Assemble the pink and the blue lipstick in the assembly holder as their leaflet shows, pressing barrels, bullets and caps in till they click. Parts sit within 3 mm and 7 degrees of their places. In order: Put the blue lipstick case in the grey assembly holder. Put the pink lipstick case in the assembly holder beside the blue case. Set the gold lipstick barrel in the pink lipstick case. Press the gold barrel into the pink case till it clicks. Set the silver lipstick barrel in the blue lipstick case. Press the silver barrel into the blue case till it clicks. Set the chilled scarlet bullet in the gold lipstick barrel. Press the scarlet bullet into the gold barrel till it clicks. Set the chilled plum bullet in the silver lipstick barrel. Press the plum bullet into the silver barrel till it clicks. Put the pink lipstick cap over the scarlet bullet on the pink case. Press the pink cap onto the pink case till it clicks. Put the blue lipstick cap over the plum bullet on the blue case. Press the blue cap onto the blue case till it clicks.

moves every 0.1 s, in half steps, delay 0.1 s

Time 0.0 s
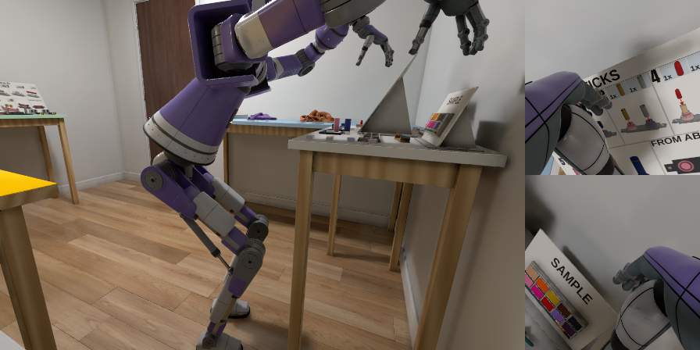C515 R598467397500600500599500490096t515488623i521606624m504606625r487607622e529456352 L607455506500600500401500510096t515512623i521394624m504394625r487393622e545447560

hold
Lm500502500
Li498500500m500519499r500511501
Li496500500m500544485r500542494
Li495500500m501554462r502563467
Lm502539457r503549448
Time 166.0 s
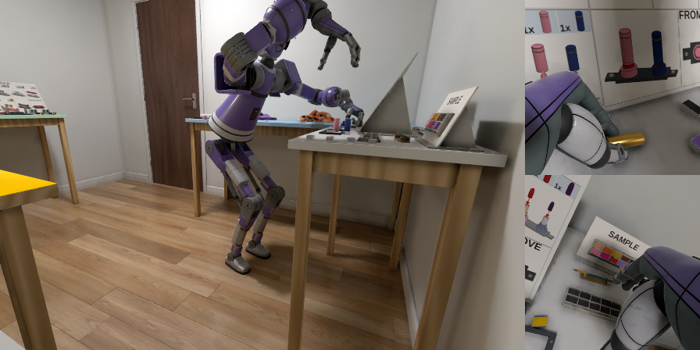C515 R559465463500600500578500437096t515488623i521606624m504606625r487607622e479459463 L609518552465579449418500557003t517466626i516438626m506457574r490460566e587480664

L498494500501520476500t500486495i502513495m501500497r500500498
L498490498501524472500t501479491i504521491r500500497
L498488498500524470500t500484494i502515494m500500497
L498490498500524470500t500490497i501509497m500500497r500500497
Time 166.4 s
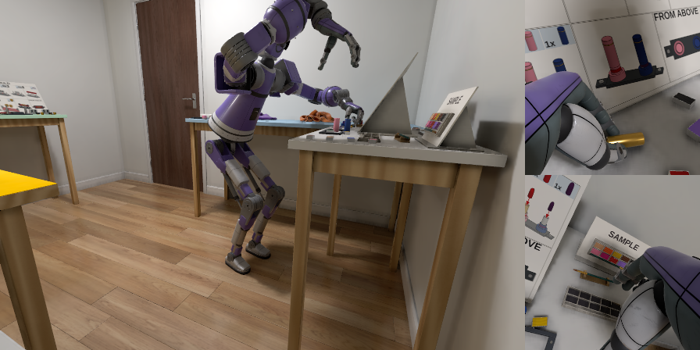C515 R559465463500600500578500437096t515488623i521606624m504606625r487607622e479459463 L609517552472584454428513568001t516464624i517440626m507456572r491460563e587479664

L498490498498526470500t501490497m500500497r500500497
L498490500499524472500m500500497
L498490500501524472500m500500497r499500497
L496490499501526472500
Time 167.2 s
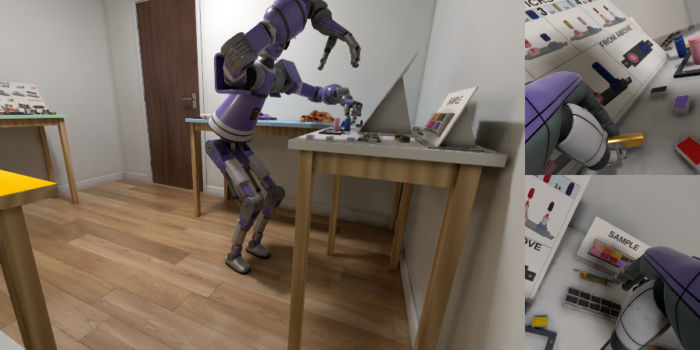C515 R559465463500600500578500437096t515488623i521606624m504606625r487607622e479458463 L608513552498592460472538588002t516465625i516439625m507456564r490459557e587475666

L496490500501526472500
L496490500500526470500
L496492500498524470500
L496492500498524470500
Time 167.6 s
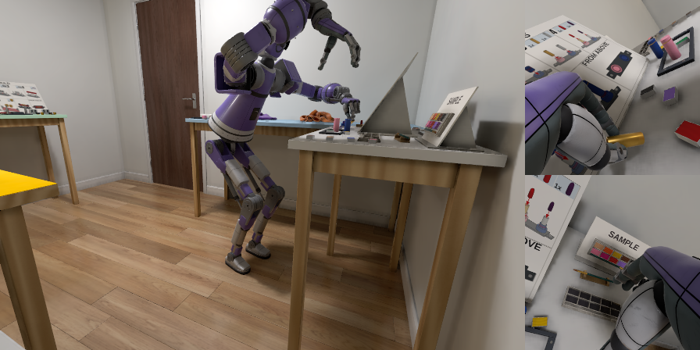C515 R559465463500600500578500437096t515488623i521606624m504606625r487607622e479458463 L608511552511590459498542591002t516465625i516439625m507455563r490458556e587474666

L496492500501524472500
L496492500501524472500
L496492500501526472500
L494494501500526470500
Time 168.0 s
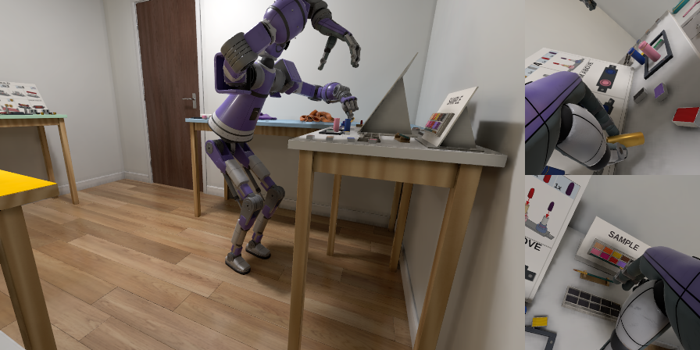C515 R559465463500600500578500437096t515488623i521606624m504606625r487607622e479458463 L607509552523587455524539589002t516465625i516439625m507455563r490458556e587474666

L494494501500524470500
L494494501500524470500
L492494501500526470500
L490496501501524472500
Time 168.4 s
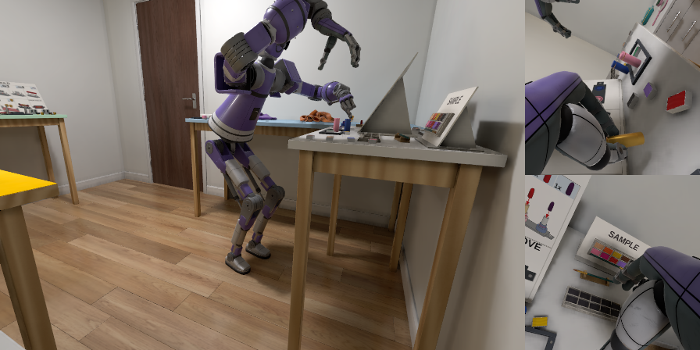C515 R559465463500600500578500437096t515488623i521606624m504606625r487607622e479458463 L606507552533580450549531582002t516465625i516439625m507455563r490458556e586473667

L490498501501524472500
L490502503500526470500
L490502503500524470500
L492502501501524472500t503489497i501509497r500499499
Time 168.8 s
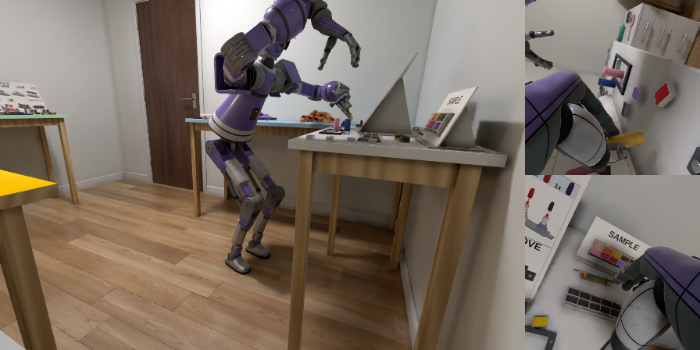C515 R559465463500600500578500437096t515488623i521606624m504606625r487607622e479458463 L605507553539573444566520572002t516465625i516439625m507455563r490458556e586473667

L490502501501524472500
L490504501501524472500e500492502
L492504503501524472500e500492502
L496502500500514482500t499490496
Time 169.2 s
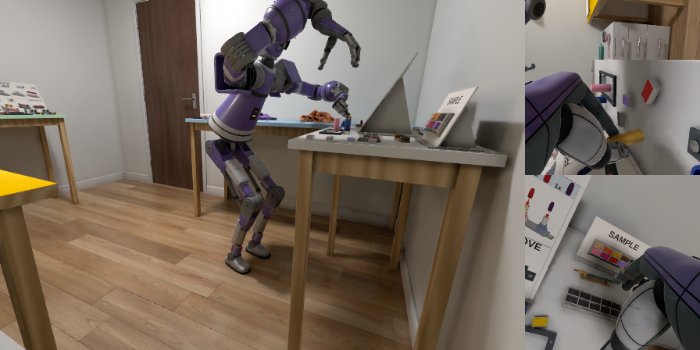C515 R559465463500600500578500437096t515488623i521606624m504606625r487607622e479458463 L603507553543564436581504559002t518464625i516439625m507455563r490457555e586473667

L498502500
hold
hold
L500514500
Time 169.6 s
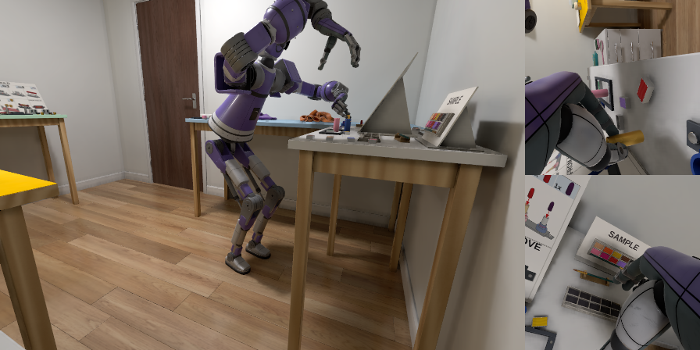C515 R559465463500600500578500437096t515488623i521606624m504606625r487607622e479458463 L603507553544561435583499555002t517464624i516439625m507455563r490457555e586472667

L502526500
L504528501
L502522502
L500512500
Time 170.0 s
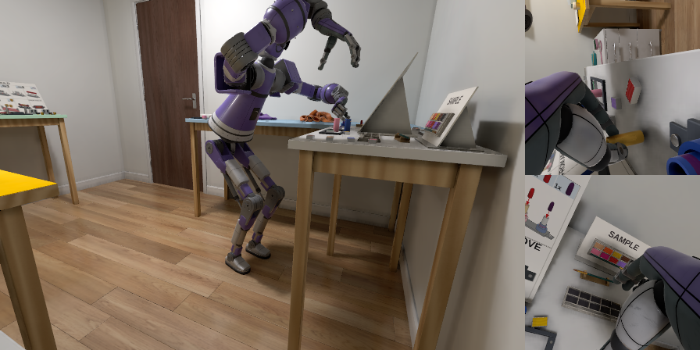C515 R559465463500600500578500437096t515488623i521606624m504606625r487607622e479458463 L603512553544561435583500556002t517464624i516439625m507455563r490457555e586474667

hold
Lt501488497i502512497
Lt501486496i502514496
Lt502489497i502511497
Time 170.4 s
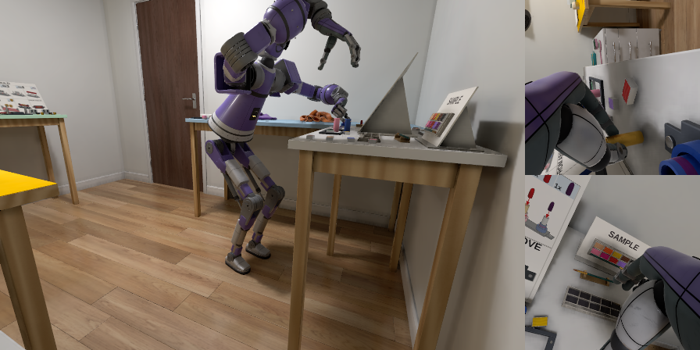C515 R559465463500600500578500437096t515488623i521606624m504606625r487607622e479458463 L603513553544561434583500556002t516464624i515439626m507455563r490457555e586474667

Lt501496499i501504499
Lt500501500i500499500
Lt500502500i500499500
L502502500t500502499i500498499
Lt500502499i499498499
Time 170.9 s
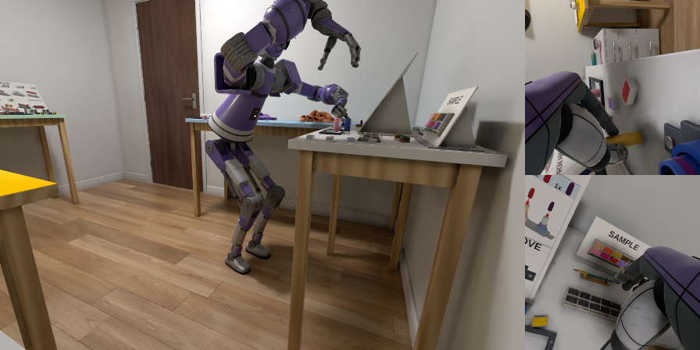C515 R559465463500600500578500437096t515488623i521606624m504606625r487607622e479458463 L603513553544562435583500556005t516466625i515437626m507455563r490457555e586474667

Lt500507500i500494500m500500502r500501502
Lt500512500i500489500m500500504r500501505
Lt499512500m500501504r500501505
Lt499508500m500500506r500501505
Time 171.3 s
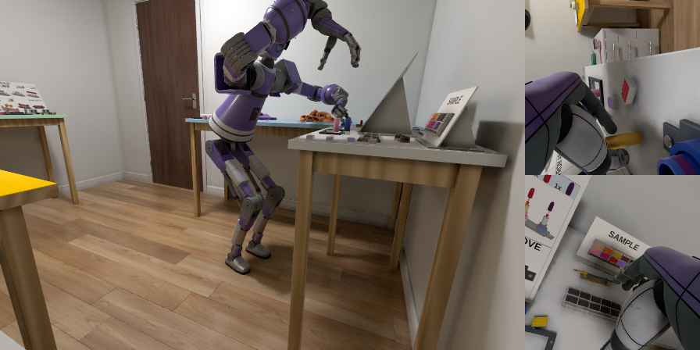C515 R559465463500600500578500437096t515488623i521606624m504606625r487607622e479458463 L603513553544562435583500556015t516473624i515431625m507455565r490458558e586474667

Lm500500506r500501505
Lm500500505r500501505
L500500500500498502500m500501503r500501503
L500496500501488508500
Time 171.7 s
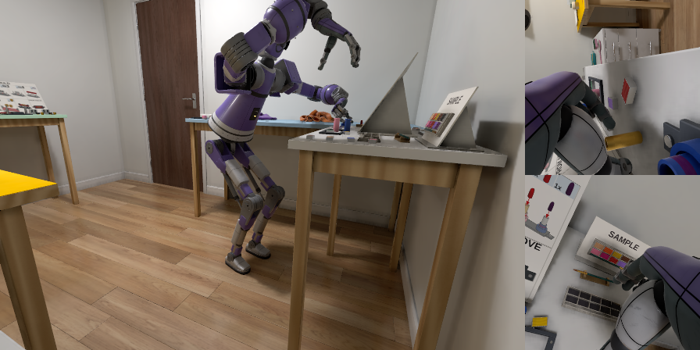C515 R559465463500600500578500437096t515488623i521606624m504606625r487607622e479458463 L603513553544562435583500556025t515481624i515425625m507456572r490459564e586474667

L500494498502478516500
L500492496502472520500m500500501
L498492498504472520500
L498492498504470520500
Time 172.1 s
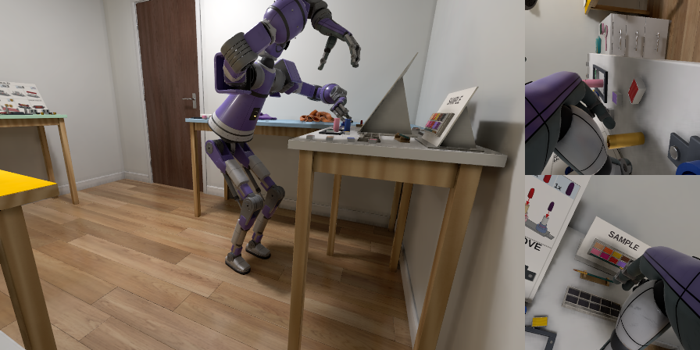C515 R559465463500600500578500437096t515488623i521606624m504606625r487607622e479458463 L603512553547568444572508569025t515481624i515425625m507457574r490460566e586473667

L500492498504470520500
L500492496503472522500
L500492496503470522500
L500492498504470520500
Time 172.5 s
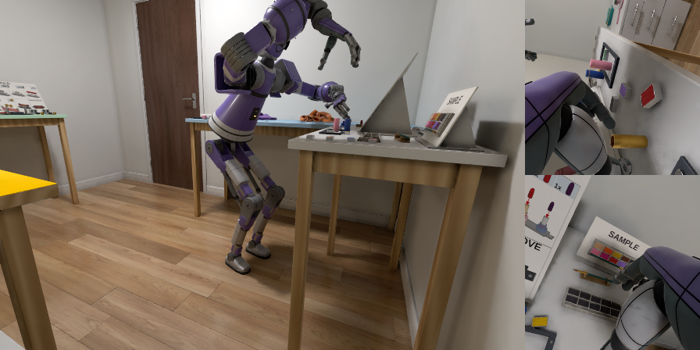C515 R559465463500600500578500437096t515488623i521606624m504606625r487607622e479458463 L603511553547576455556514582025t515481624i515425625m507457574r490460566e587474666

L500492498504470520500
L502492498503470522500
L501492496503470522500
L502492498504470520500
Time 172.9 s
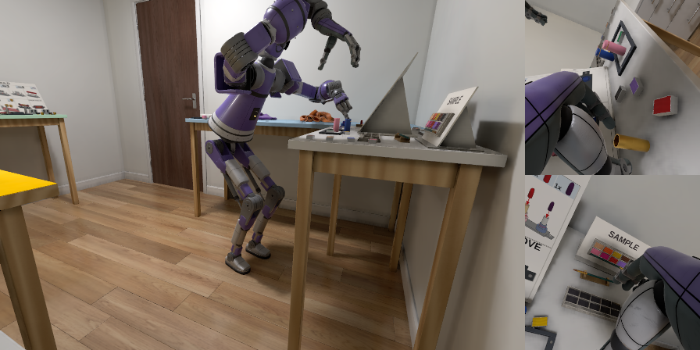C515 R559465463500600500578500437096t515488623i521606624m504606625r487607622e479458463 L603509553543585469531519593025t515481624i515425625m507457574r490460566e589478663

L502492498504470520500
L502492498502472520500
L502494498502472520500
L502494498504470520500
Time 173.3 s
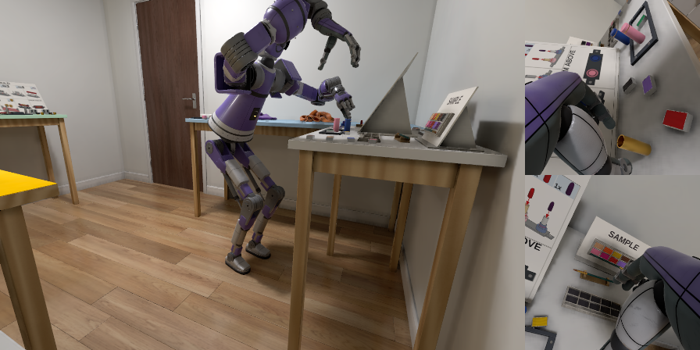C515 R559465463500600500578500437096t515488623i521606624m504606625r487607622e479458463 L603508552535592480507519598025t515481624i515425625m507457574r490460566e591482658

L501492496504470520500
L501492496504472520500
L502494498504472520500
L504494500504470520500
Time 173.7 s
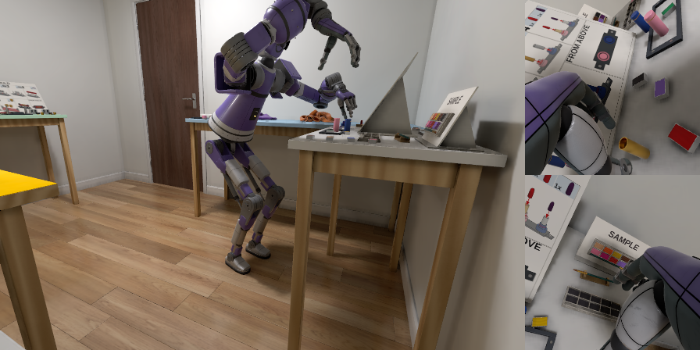C515 R559465463500600500578500437096t515488623i521606624m504606625r487607622e479458463 L603506552525596489485516598025t515481624i515425625m507457574r490460566e594485653

L504494498504470520500
L504494498502472520500
L504494498502472520500
L506496497504472520500
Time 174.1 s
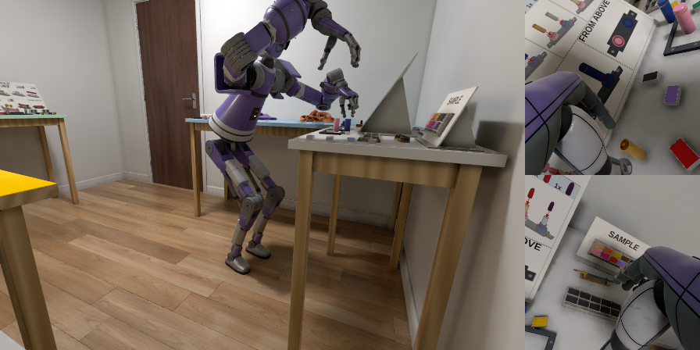C515 R559465463500600500578500437096t515488623i521606624m504606625r487607622e479458463 L604505552510599496459508591025t515481624i515425625m507457574r490460566e597488645

L505500495504472518500e512498468
L503500496503482510500
hold
hold
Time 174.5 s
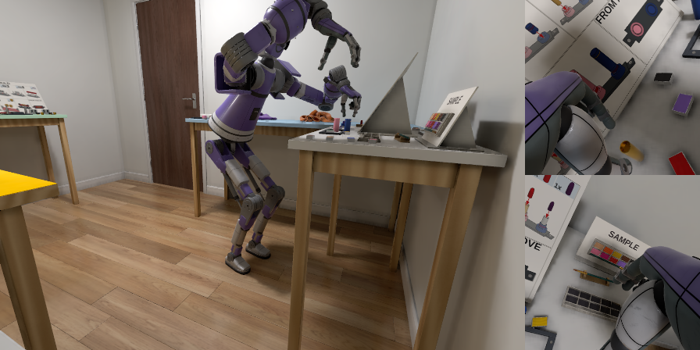C515 R559465463500600500578500437096t515488623i521606624m504606625r487607622e479459463 L604505551500600500445500583025t515481624i515425625m507457574r490460566e598488640

L502518500500502502500t500498500i500501500
L502534498t500495500i500504500
L502536498
L500526500t500496500i500504500
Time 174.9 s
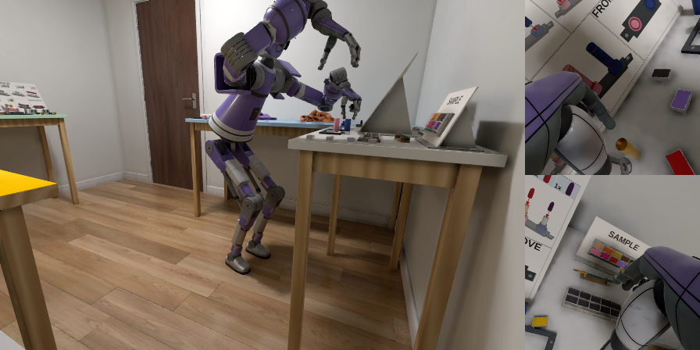C515 R559465463500600500578500437096t515488623i521606624m504606625r487607622e479459463 L604509551499600500445500584021t515478624i515428625m507457574r490460566e597489642

L498516502t500497500i500503500
L498504500t500497500i500504500
L500500500t500497500
Lt500497500i500504500
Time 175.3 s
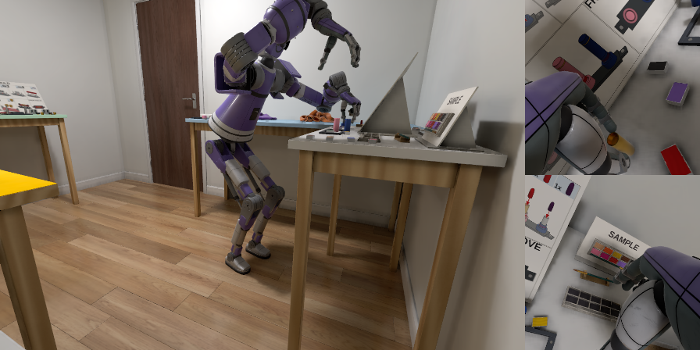C515 R559465463500600500578500437096t515488623i521606624m504606625r487607622e479459463 L604512551499600500445500584015t516474624i515431625m507457574r490460566e597490642

Lt499496500
Li500503500
Lt500496500i500504500
Lt500496500
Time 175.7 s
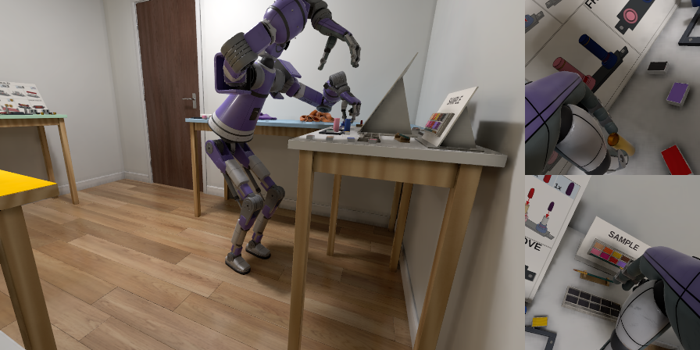C515 R559465463500600500578500437096t515488623i521606624m504606625r487607622e479459463 L604512551499600500445500584009t515470624i516435625m507457574r490460566e597490642

Li500504500
L500496500t500496500i500504500
L500480502t500498500i500504500
L503460506t501494498i501506498m500500499
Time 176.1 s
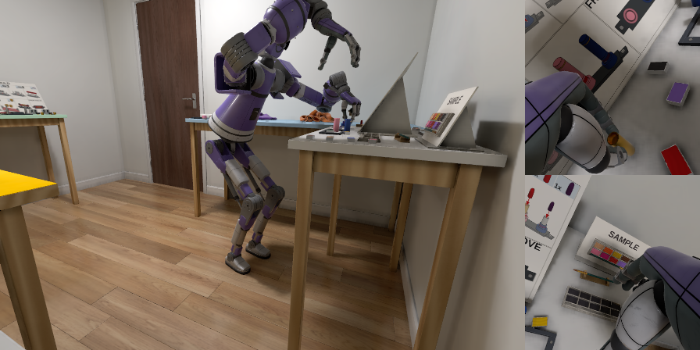C515 R559465463500600500578500437096t515488623i521606624m504606625r487607622e479459463 L604512551500600500445500584004t515467624i515439625m507457574r490460566e597490642

L506440519t501486495i502513495m500500497r500500497
L513434539t502479492i503519492
L522444564m500500497r500500497
L529460587i503519492m500500497r500500497
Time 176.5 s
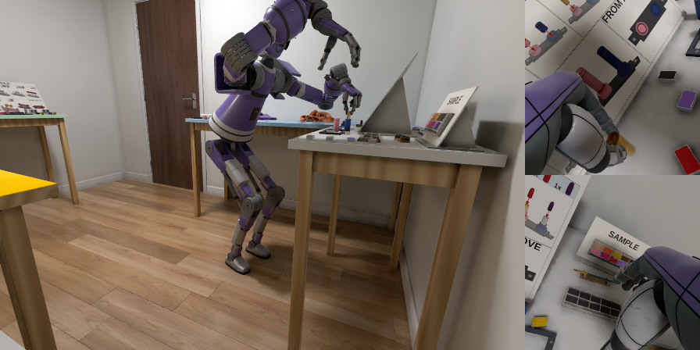C515 R559465463500600500578500437096t515488623i521606624m504606625r487607622e479459463 L606499557500600500445500584001t515465624i516441625m507456572r490460563e597482648

L533478601t501487496i502513496m500500497
L533494601t502489497i502511497m500500497r500500497
L531504591t502491497i502509497m500500497r500499497
L528508581t502488496i502511496m500500497e412360571
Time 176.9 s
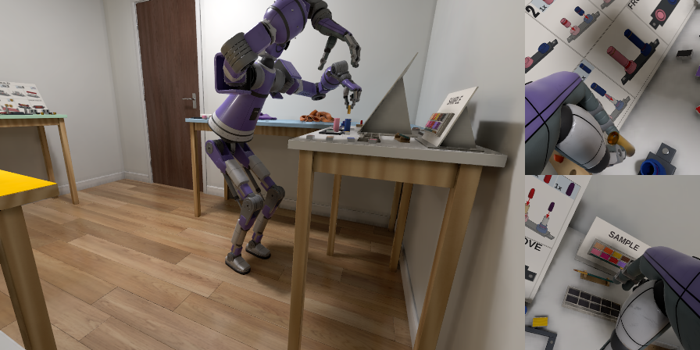C515 R559465463500600500578500437096t515488623i521606624m504606625r487607622e479459463 L614495579499600500446500584002t515465624i516440625m507456568r490460559e581458673

L522514562t502486495i502513495m500500497r500499498
L518518546t502484494i502515494m500500497r500499498
L509514523t503482493i503517493
Lt502488496i502511496m500499498r500499499
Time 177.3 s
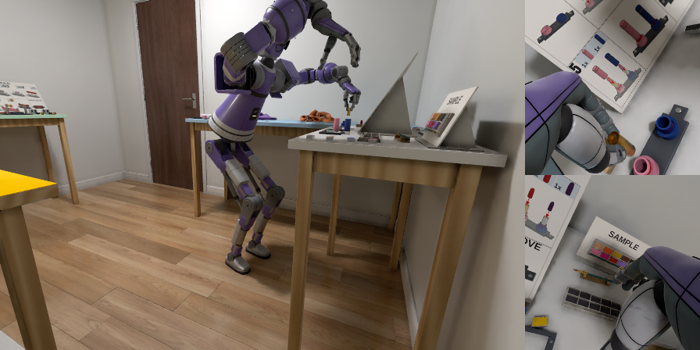C515 R559465463500600500578500437096t515488623i521606624m504606625r487607622e479458463 L617498590499600500446500584002t515465624i516441625m507456565r490458557e572446678

L500502500t502492498i501508498
hold
L498502502
L491512507494500497500
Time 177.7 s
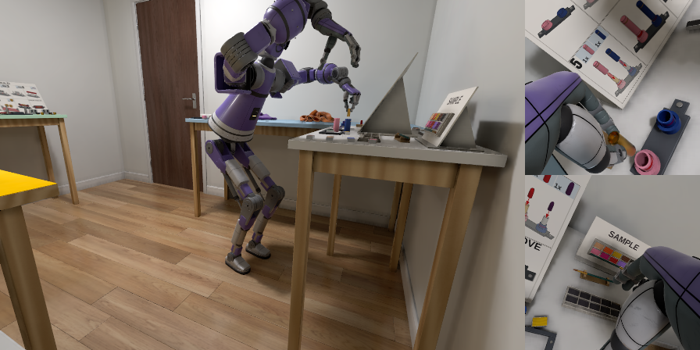C515 R559465463500600500578500437096t515488623i521606624m504606625r487607622e479458463 L618499591499600500445500584003t515466624i516440625m507455563r490457556e571445678

L485522512489500495500
L487522510
L494516503498500498500
L500510500
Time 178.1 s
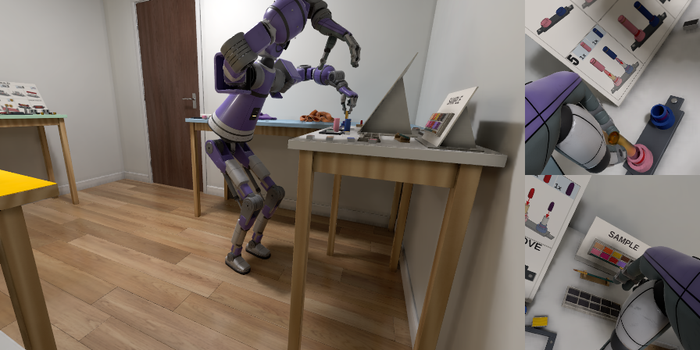C515 R559465463500600500578500437096t515488623i521606624m504606625r487607622e479458463 L615503593502600495446505584003t515466624i516440625m507455563r490457556e567441680

hold
hold
L500504500
L502508500
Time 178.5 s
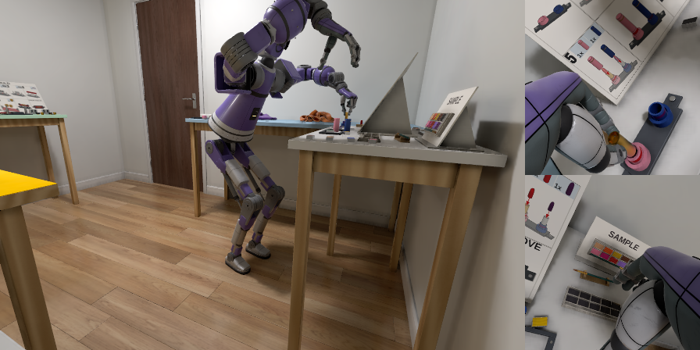C515 R559465463500600500578500437096t515488623i521606624m504606625r487607622e479458463 L616504593502600495445505584003t515466624i516440625m507455563r490457556e567442680

L502510500
L500508500
L500506500
L500508500
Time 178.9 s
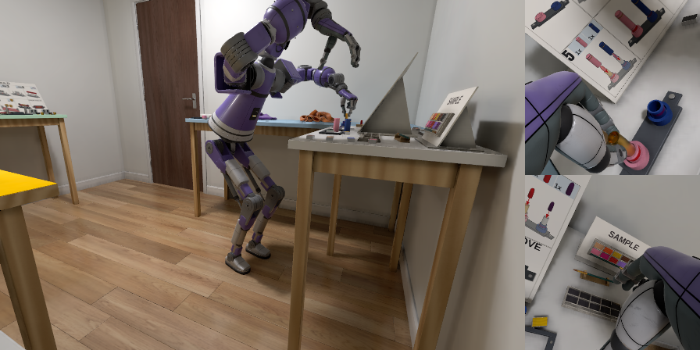C515 R559465463500600500578500437096t515488623i521606624m504606625r487607622e479458463 L616505592502600495445505584003t515466624i516440625m507455563r490457556e568442679

Lt501489497i501511496
Lt502487496i502513495
Lt502485495i503515494
Lt502483494i503516494
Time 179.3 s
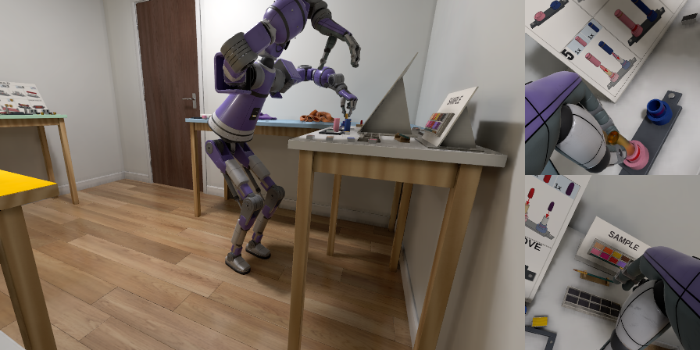C515 R559465463500600500578500437096t515488623i521606624m504606625r487607622e479458463 L616506592502600495445505584002t515465624i516441625m507455563r490457556e568442679

Lt502480492i503519492
L500506500
Lt503481493
L500508500
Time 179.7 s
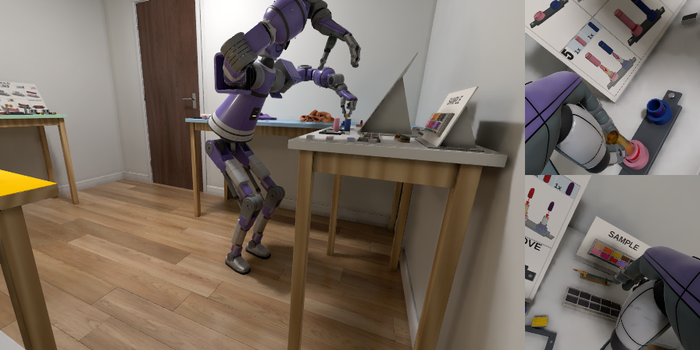C515 R559465463500600500578500437096t515488623i521606624m504606625r487607622e479458463 L616506592502600495445505584001t515465624i516441625m507455563r490457556e568442679

L500510500
hold
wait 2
L500510500
L500512500
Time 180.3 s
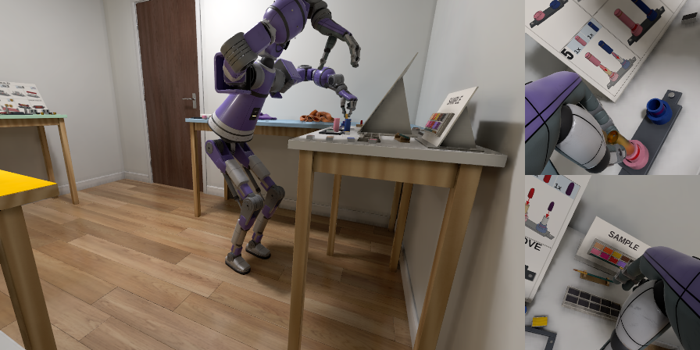C515 R559465463500600500578500437096t515488623i521606624m504606625r487607622e479458463 L616506592502600495446506584001t515465624i516441625m507455563r490457556e568442679

hold
L500510500
hold
hold
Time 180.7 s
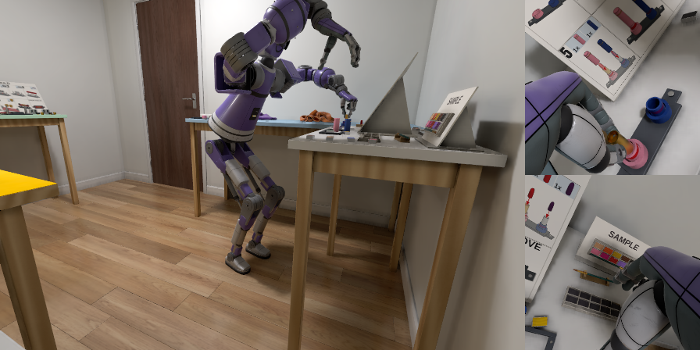C515 R559465463500600500578500437096t515488623i521606624m504606625r487607622e479458463 L616507592502600495446506584002t515465624i516441625m507455563r490457556e568442679

L500504500t501490497i501510497
L500500500t499500500i500501500
Lt500501500i500499500
Lt500501500i500499500
Lt501502500i500498500
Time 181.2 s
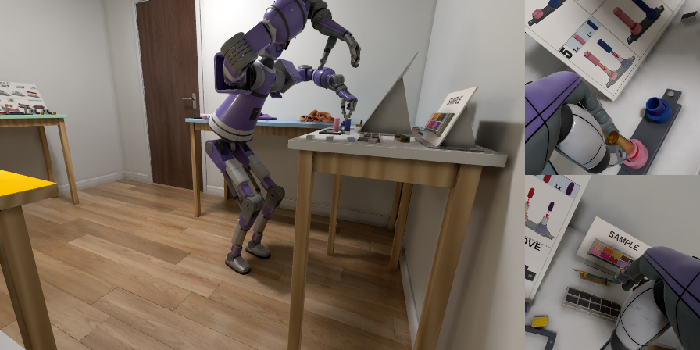C515 R559465463500600500578500437096t515488623i521606624m504606625r487607622e479458463 L616507592502600495446505584004t515467624i516439625m507455563r490457556e568442679

L500500500t501502500i500498500
Lt501503500i500497500
L500494500t500504500m500500502r500501503
L502476498506500501500i500498500m500501507r500501505
L501460494511500505500i499498500m499502508r500501505
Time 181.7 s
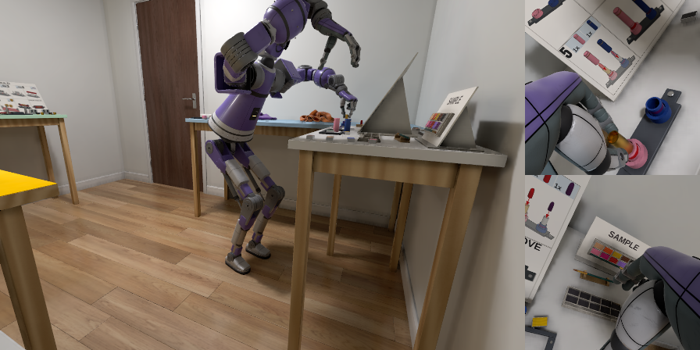C515 R559465463500600500578500437096t515488623i521606624m504606625r487607622e479458463 L616506593502600496445504584010t515471624i516436625m507455564r490458558e568442679

L499470494t500501500m499500503r500501506
Lm500500502r500501505
L500498500502500500500m500501503
hold
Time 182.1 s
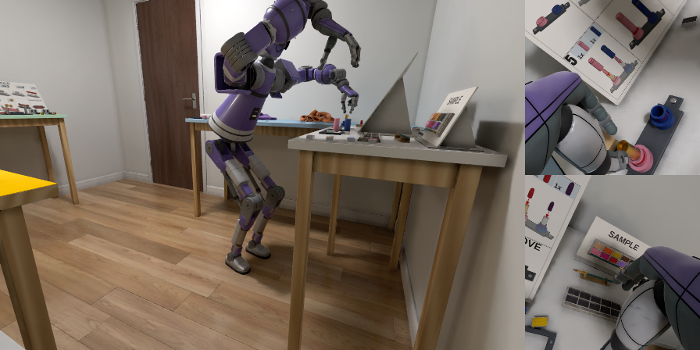C515 R559465463500600500578500437096t515488623i521606624m504606625r487607622e479458463 L616501592500600500445500584012t515472624i515434625m506457570r490459565e570443678

L500500500500500500500t500501500m500500502r500500501
Lm500499502
Lt500498500i501503500
Lt500496500i501505500
hold
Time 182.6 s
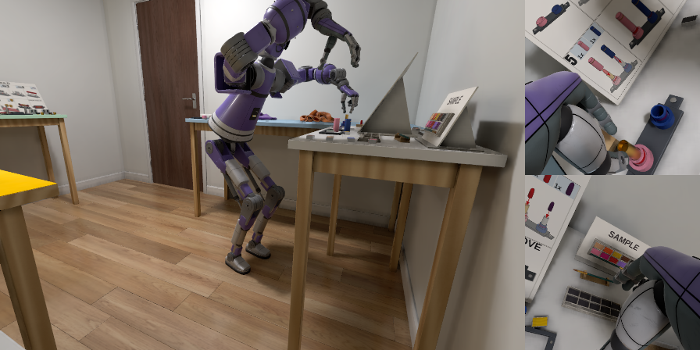C515 R559465463500600500578500437096t515488623i521606624m504606625r487607622e479458463 L616501592500600500445500584011t515472624i515435625m506457574r490459566e570443678

Lt500497500i500505500
Lt500497500i500505500
Li500505500
Lt500497500i501505500
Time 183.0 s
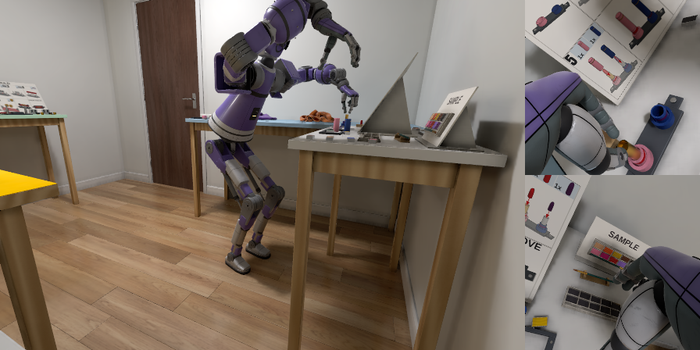C515 R559465463500600500578500437096t515488623i521606624m504606625r487607622e479458463 L616501592500600500445500584003t515467624i516441626m506457574r490459566e570443678

Lt500497500i501505500
Lt500497500i501505500
Lt499497501i500505500
Lt499497500
